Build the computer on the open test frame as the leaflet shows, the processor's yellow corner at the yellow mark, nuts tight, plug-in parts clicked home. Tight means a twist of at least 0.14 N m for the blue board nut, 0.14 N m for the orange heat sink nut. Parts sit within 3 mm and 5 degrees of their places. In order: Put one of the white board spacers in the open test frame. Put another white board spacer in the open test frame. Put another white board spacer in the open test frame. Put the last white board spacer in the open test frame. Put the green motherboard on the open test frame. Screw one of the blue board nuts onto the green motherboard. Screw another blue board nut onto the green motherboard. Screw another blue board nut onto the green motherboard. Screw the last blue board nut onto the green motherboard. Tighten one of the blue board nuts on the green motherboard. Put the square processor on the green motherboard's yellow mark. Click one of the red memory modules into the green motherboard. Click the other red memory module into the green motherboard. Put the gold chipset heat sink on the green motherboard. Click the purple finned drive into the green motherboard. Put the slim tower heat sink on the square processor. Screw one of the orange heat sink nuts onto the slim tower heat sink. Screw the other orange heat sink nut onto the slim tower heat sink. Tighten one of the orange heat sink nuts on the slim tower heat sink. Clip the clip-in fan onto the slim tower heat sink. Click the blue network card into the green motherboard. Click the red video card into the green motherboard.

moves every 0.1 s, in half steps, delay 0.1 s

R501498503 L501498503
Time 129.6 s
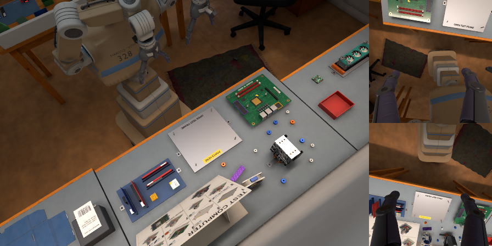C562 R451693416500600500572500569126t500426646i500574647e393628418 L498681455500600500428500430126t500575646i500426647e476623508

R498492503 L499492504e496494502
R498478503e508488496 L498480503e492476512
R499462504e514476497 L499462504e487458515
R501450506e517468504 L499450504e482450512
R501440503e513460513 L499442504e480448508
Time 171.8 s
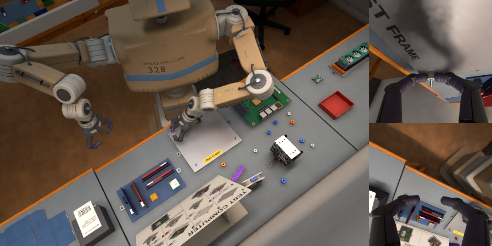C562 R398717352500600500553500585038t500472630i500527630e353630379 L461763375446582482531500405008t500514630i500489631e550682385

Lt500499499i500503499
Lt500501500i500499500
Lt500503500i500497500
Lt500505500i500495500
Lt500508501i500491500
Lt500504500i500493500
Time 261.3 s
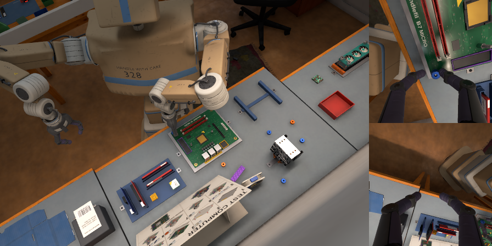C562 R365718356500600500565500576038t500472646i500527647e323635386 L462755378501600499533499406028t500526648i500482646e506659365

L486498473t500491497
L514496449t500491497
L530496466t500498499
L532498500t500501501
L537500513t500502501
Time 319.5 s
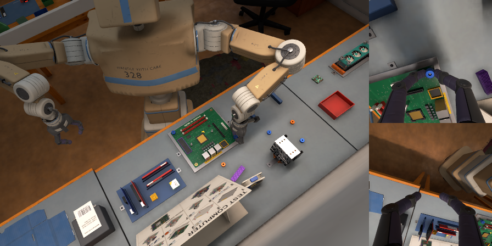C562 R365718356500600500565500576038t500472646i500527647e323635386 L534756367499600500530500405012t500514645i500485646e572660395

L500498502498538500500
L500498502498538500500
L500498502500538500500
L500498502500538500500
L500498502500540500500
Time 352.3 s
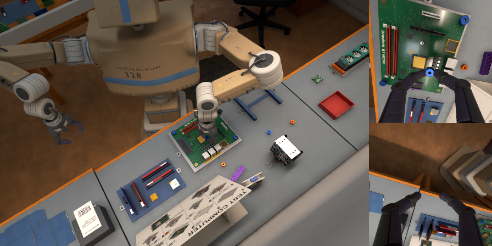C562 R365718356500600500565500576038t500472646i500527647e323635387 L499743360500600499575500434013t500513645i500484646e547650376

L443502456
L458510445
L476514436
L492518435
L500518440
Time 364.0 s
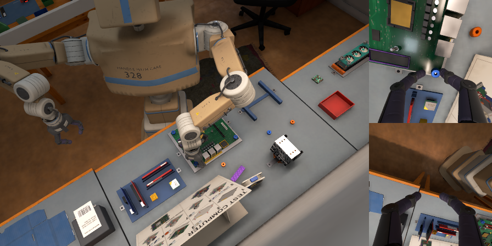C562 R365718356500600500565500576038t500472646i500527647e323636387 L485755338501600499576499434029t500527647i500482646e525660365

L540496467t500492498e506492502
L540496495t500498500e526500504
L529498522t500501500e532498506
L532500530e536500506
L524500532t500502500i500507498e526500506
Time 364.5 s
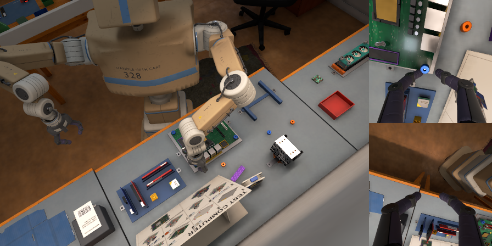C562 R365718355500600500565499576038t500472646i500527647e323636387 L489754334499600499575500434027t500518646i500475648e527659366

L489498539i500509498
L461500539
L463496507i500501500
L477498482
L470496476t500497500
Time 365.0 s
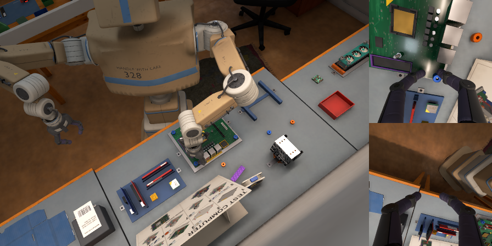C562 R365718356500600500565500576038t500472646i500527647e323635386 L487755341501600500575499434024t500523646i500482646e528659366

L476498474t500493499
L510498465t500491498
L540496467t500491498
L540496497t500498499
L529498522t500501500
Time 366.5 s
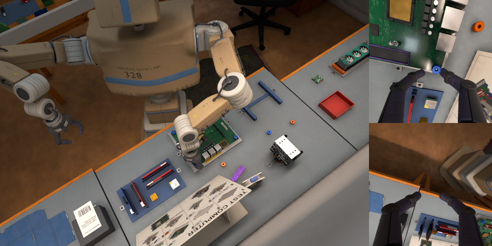C562 R365718355500600500565500576038t500472646i500527647e323635386 L484755337500600500575500434027t500525647i500481647e523660365

L538496495t500499500e520490505
L529498522t500501500e528494506
L532500530e532494508
L524500530i500507498e524498506
L489500539t500501500i500509498
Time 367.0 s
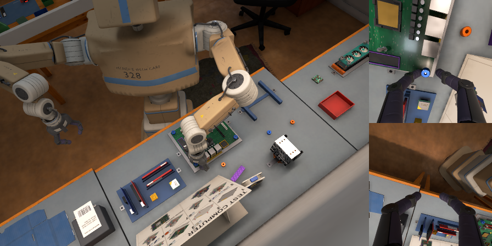C562 R365718356500600500565500576038t500472646i500527647e323635387 L491755336500600499575500434029t500519646i500474648e529659366

L461496537
L463498511i500501500
L475498484
L470498476t500497499i500499500
L476498474t500493498
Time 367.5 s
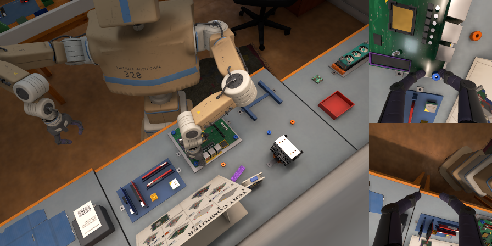C562 R365718356500600500565500576038t500472646i500527647e323635386 L487755340501600499576499435028t500526647i500482646e526659366

L510496465t500490498
L540496467t500491498
L538496497t500498500
L529498522t500501500
L532500530t500503501
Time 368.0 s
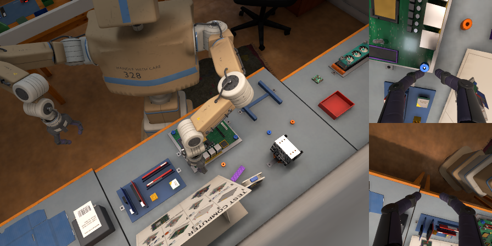C562 R365718356500600500565500576038t500472646i500527647e323635387 L488755333499600499575500434022t500517645i500478647e525660365

L532500528i500506499
L506498524i500509498
L481498519500494500500i500508498
L472498502500482500500i500502500
L479498488500470500500i500499501
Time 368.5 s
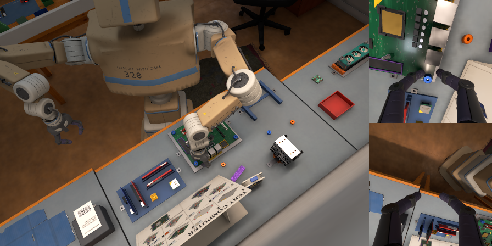C562 R365718356500600500565500576038t500472646i500527647e323635386 L491755339500600499576500435022t500520646i500482646e530659367

L489498491500466500500i500498501
L498498498500464500500
L504498502500464500500
L502498502500470500500
L502498502500484500500
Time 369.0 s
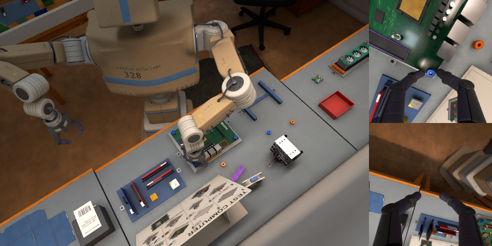C562 R365718356500600500565500576038t500472646i500527647e323635386 L488755337500600500592500461023t500520646i500481647e527662366

hold
hold
L502498504500486502500e500494500
L502498504500474502500
L502496502500480500500
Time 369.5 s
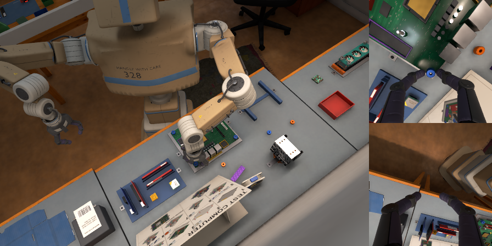C562 R365718356500600500565500576038t500472646i500527647e323635386 L488755337500600500596500472023t500520646i500481647e528662366

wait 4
L502498502
hold
L500498502
hold
L502498502
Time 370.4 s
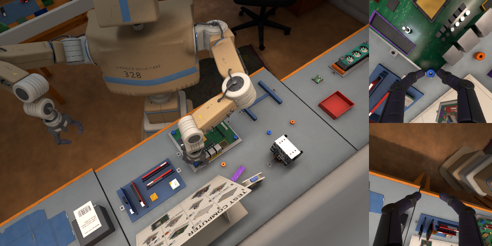C562 R365718356500600500565500576038t500472646i500527647e323635386 L488755337500600500598500480023t500520646i500481647e527662365

hold
Lt500495500i500506500
hold
Lt500494500i500506500
Lt500498499i500502499
Lt500486494i500520491
Lt500474486i500537477
Lt500466479i500547465
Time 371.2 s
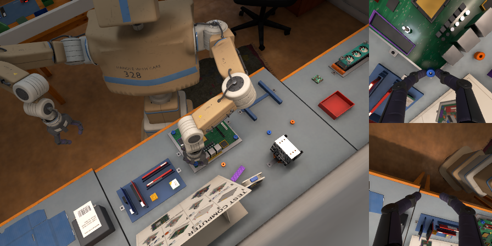C562 R365718356500600500565500576038t500472646i500527647e323635386 L488755337500600500598500480014t500516646i500485647e527662365

Li500545466
Li500545466
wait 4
L500494502
hold
hold
L500494502498516500500
L500494502498530500500
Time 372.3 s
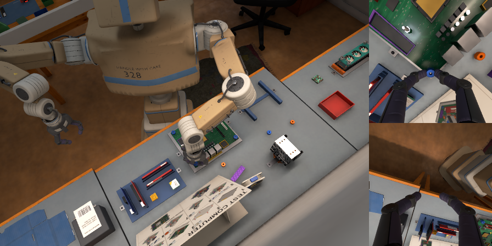C562 R365718356500600500565500576038t500472646i500527647e322635386 L488755337500600500598500480012t500515645i500487646e527662365

L500494502500538500500
L500494502500538500500
L500494502500538500500
L500494502500538500500
L500494502500540500500
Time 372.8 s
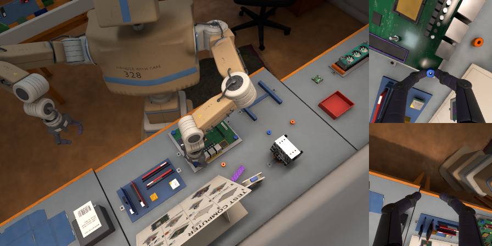C562 R365718356500600500565500576038t500472646i500527647e322635386 L488755337500600500587500451012t500515645i500487646e527660366

L500494502498538500500
L500494502498538500500
L500494502500538500500
L500494502500540500500
L500494502500538500500
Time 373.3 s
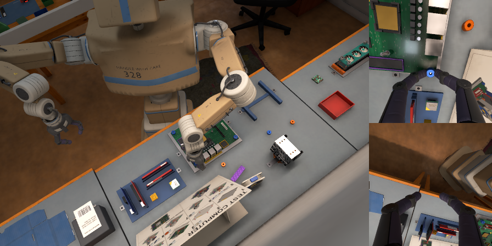C562 R365718356500600500565500576038t500472646i500527647e322635386 L488755337500600500565500424012t500515645i500487646e526659366

L500494502500538500500
L500494502498538500500
L500494502498540500500
L500494502500538500500
L500494502500528500500
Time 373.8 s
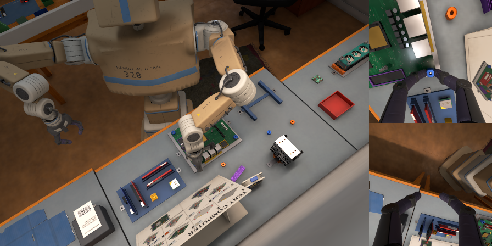C562 R365718356500600500565500576038t500472646i500527647e322635386 L488755337500600499534500406012t500515645i500486646e525657366

L500494502500520500500
L500494502498516500500
L500494502498514500500
L500494502500514500500
L500494502500514500500
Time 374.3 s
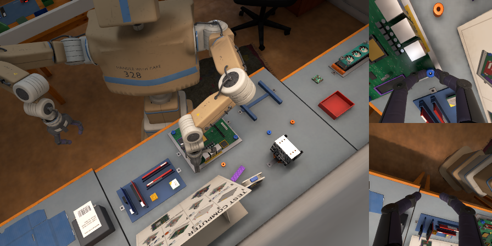C562 R365718356500600500565500576038t500472646i500527647e322635386 L488755337500600499516499401012t500515645i500486646e525656366

L500494502500514500500e494490502
L500494502498514500500
L502498502500498500500
hold
hold
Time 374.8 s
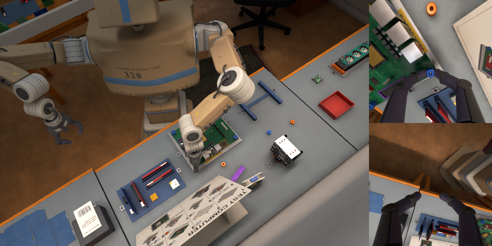C562 R365718356500600500565500576038t500472646i500527647e322635387 L488755337500600500509500400012t500514645i500486646e524655366

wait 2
Lt500473485i500539475
Lt500489496i500517493
Lt500501500i500499500
Lt500503500i500497500
Lt500505500i500496500
Lt500508500i500492500
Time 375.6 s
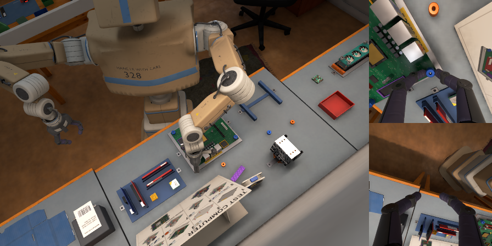C562 R365718356500600500565500576038t500472646i500527647e323635387 L488755337500600500510500401017t500517646i500484647e524655366

Li500492500
Lt500503500i500495500
hold
L502496504
L502494504
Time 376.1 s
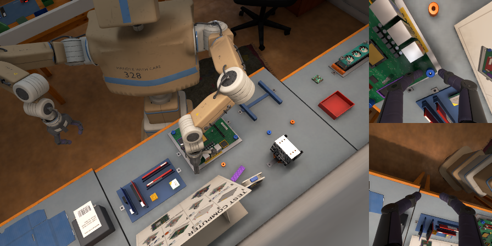C562 R365718356500600500565500576038t500472646i500527647e323635387 L488755337500600500510500401031t500524646i500476647e524655366

L502484502
L502474502
L508464501500496500500
L518458497500488500500
L539456489500474500500
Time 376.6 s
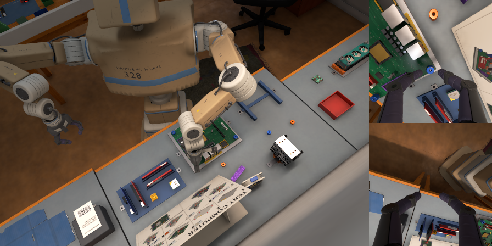C562 R365718356500600500565500576038t500472646i500527647e323635387 L489750337500600500512500401031t500524646i500476647e525652367

L559460484500460500500
L561468484500460500500
L547480489500468500500
L526488494500482500500
hold
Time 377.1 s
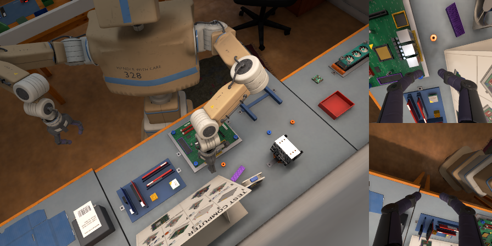C562 R365718356500600500565500576038t500472646i500527647e323635387 L501742333500600500541500409031t500524646i500476647e534648370

hold
hold
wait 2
L502500502
hold
hold
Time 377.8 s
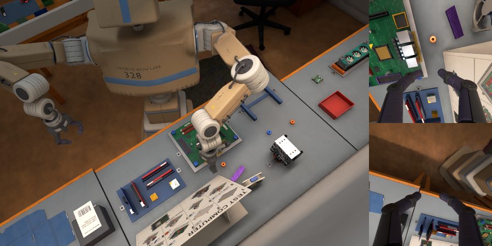C562 R365718356500600500565500576038t500472646i500527647e323635387 L502742332500600500541500409031t500524646i500476647e534648370

hold
B499502503
B497509515
B493519532
B489528549
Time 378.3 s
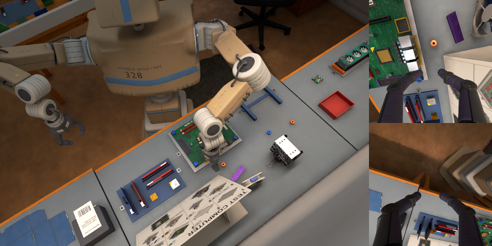C562 R369718354501600500563499577038t500472646i500527647e325635385 L506742335500600500544500410031t500524646i500476647e537648373

B486535560
B485538565
B485538566
B486535562
B489529550
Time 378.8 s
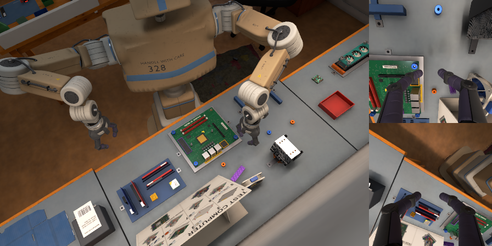C562 R408718350500600500544500590038t500472646i500527647e355635371 L546742362500600500563500422031t500524646i500476647e565648403

B493519533
B497509516
hold
hold
hold
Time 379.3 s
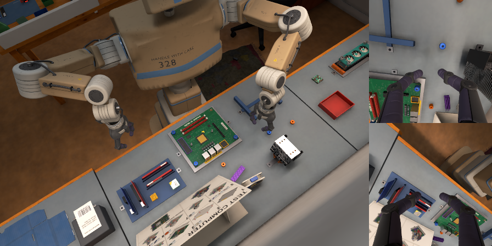C562 R421718350500600500537500593038t500472646i500527647e371636366 L558742373500600500569500428031t500524646i500476647e577648420

hold
L517508507500490500500
L532522507500480500500
L553540508500468500500
L568548509500458500500
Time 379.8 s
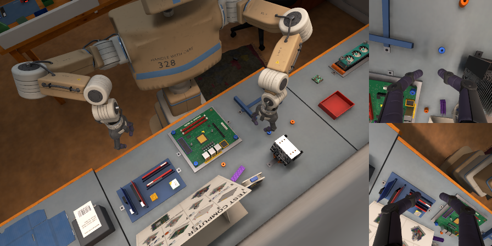C562 R421718350500600500537500593038t500472646i500527647e371635366 L562745374500600500576500435031t500524646i500476647e578650420

L561542511500462500500
L544530510500472500500
L520514504498486499500
L506504502
L499498502
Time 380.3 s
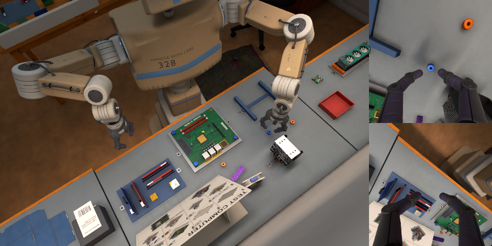C562 R422718351500600500537500593038t500472646i500527647e371635366 L574754375500600500590500456031t500524646i500476647e583658423

hold
hold
L499506502
L497516501
L497526501
L499530502
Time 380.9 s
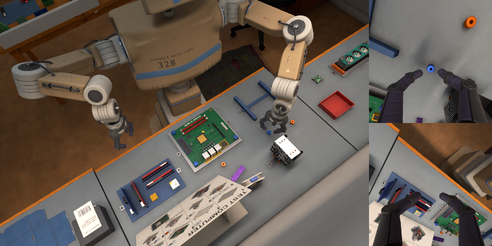C562 R421718350500600500537500593038t500472646i500527647e371635366 L574757375500600500589500455031t500524646i500476647e583659422

L499522502
L499512502
L499504502
hold
hold
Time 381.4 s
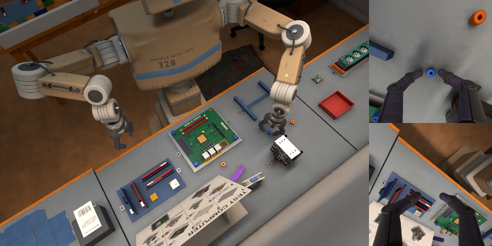C562 R421718350500600500537500593038t500472646i500527647e371635366 L574761375500600500589500455031t500524646i500476647e583663421

hold
Lt500496500i500505500
hold
Lt500496500i500505500
Lt500496500i500505500
Lt500496500i500505500
Lt500496500i500505500
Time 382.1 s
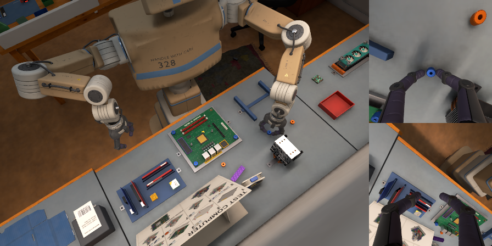C562 R421718350500600500537500593038t500472646i500527647e371635366 L574761375500600500589500455021t500519646i500482647e583663421

Lt500496500i500505500
Lt500498499i500504498
Lt500495498i500509496
Lt500492496i500513494
Lt500492497i500512495
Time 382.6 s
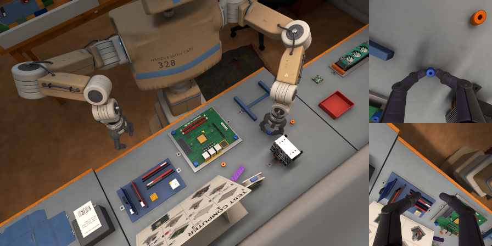C562 R421718350500600500537500593038t500472646i500527647e371635366 L574761375500600500589500455015t500517646i500485646e583663421

Lt500492497i500512496
hold
hold
L500490504t500488495i500519492
L498482504t500484493i500524489
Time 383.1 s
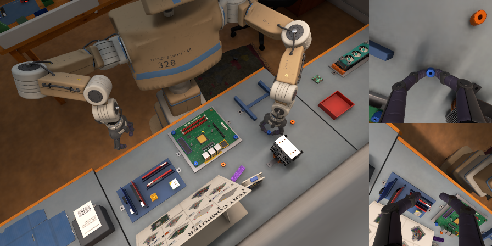C562 R421718350500600500537500593038t500472646i500527647e371635366 L573761375500600500589500455014t500516645i500485646e583663421

L493472506500502500500
L485468511500504500500t500483493
L465470520500508500500
L447478527500512500500
L434482533500514500500e491482496
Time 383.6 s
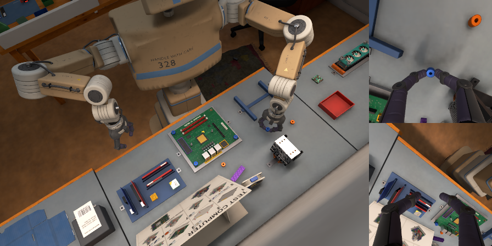C562 R421718350500600500537500593038t500472646i500527647e371635366 L570755377500600500588500453013t500515645i500486646e584659423

L427484538502516501500
L424484540502518501500
L423486539500518500500
L424486540499518502500
L424486539501516503500
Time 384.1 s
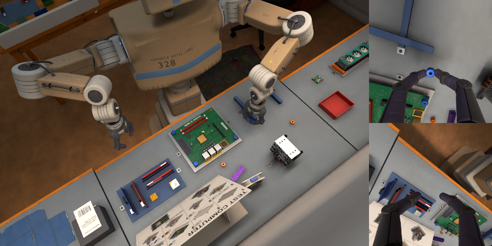C562 R421718350500600500537500593038t500472646i500527647e371635366 L551752386501600500580499440013t500515645i500486646e581655421

L425486538502516501500
L425486538500516500500
L424484539500518500500e456484475
L424486539501518503500
L424488539501518503500
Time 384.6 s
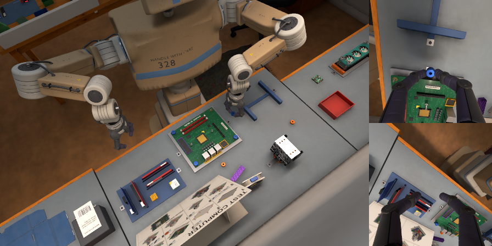C562 R421718350500600500537500593038t500472646i500527647e371636366 L531748395500600499570499428013t500515645i500486646e572652416

L425492538502516501500
L430500536500516500500
L438506532500516500500
L454510526499512502500
L473512517501508503500
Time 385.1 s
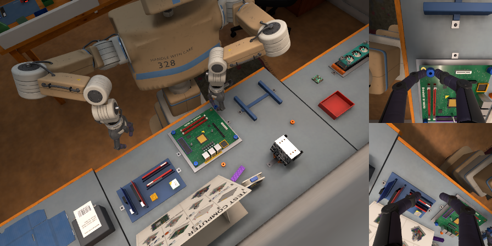C562 R421718350500600500537500593038t500472646i500527647e371635366 L512748404500600499558499419013t500515645i500486646e557651409

L488508508
hold
hold
hold
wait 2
L503498503
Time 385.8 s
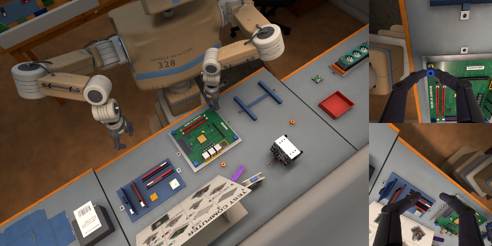C562 R421718350500600500537500593038t500472646i500527647e371635366 L508750406499600500555500417013t500515645i500486646e554653407

hold
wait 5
L501500503t500484493i500524488
L502504501
L502508501
L501508503
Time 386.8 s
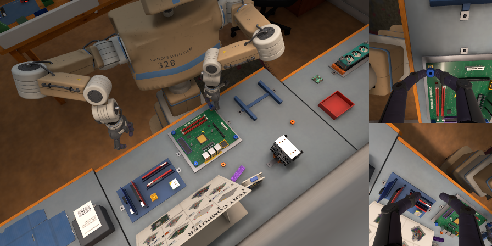C562 R421718350500600500537500593038t500472646i500527647e371635366 L508750406499600500555500417013t500515645i500486646e555654407

L500506504
L501504503
L501504503
L501506503
L501508503
